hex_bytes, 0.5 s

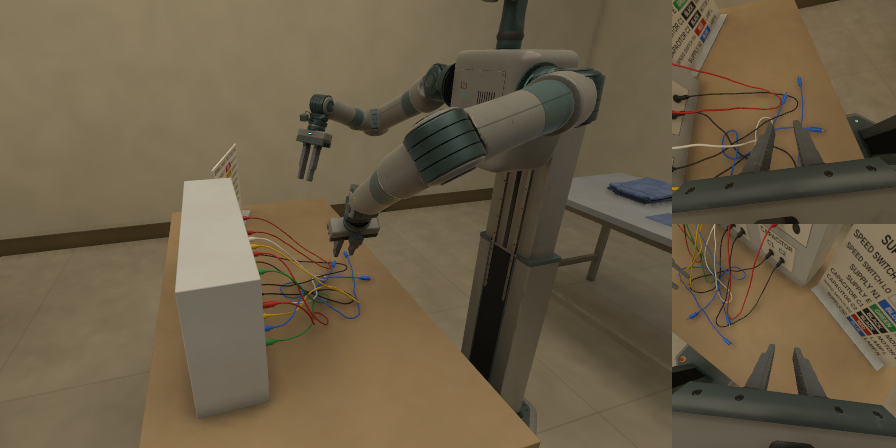R -106 402 1358, -23 94 -27, -75 1 66, 34. L 28 523 1015, -16 79 59, 97 0 26, 34. Base. Camera 646, 0 40 92, 100 -1 0

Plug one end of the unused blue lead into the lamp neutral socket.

7FE804802800800800BC8A857E4C3C64F8C99F6BB2800800800
